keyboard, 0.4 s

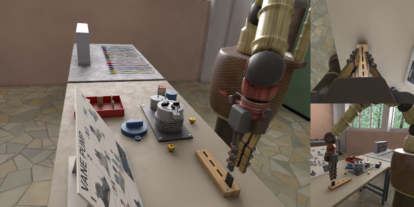R 260 407 497, -1 100 0, -96 -1 -29, 18. Base. Camera 515, 3 43 90, 100 -7 0

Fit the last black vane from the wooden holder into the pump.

> f10 w1
